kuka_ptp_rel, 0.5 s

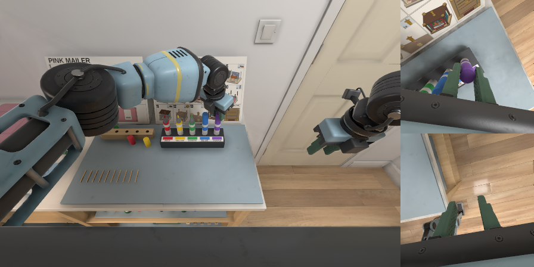R joints 95 73 -77 128 -99 88 -126, 397 -332 1016, 17 0 -99, 0 -100 0, 36. L joints 107 -5 -107 51 98 -63 10, 600 -71 953, 18 -18 -97, -71 -71 0, 23. Torso joints 479. Base. Head 0 50. Camera 138 0 1396, 64 0 -77, 0 -100 0

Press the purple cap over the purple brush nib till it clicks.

R: PTP_REL {A1 0.15, A2 -0.18, A3 0.10, A4 -0.35, A5 0.11, A6 0.11, A7 -0.19}
L: PTP_REL {A1 -0.70, A2 -0.75, A3 -0.29, A4 -1.66, A5 0.15, A6 0.38, A7 -0.89}
L: GRIP(0.0)
SET_torso({t1 -0.9})
